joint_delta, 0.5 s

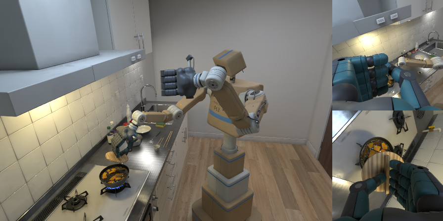R joints 62 9 50 6 -70 14, 854 -166 235, 64 1 -77, 77 -3 64, 7, tips 0 -17 178, 43 15 182, 14 15 182, -14 15 182, -43 15 182. L joints 75 45 69 -79 85 -135, 660 161 717, 35 -91 -21, -92 -29 -25, 0, tips 0 -1 180, 43 -9 145, 14 -9 145, -14 -9 145, -43 -9 145. Torso joints 620. Camera 1135 995 971, -46 -81 -37, -86 51 -6

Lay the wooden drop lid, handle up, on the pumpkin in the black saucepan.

R536515526513441502493t500513495i500493497m500493497r500493497l500493497 L503502500501501501500t500500500i500500500m500500500r500500500l500500500 T448
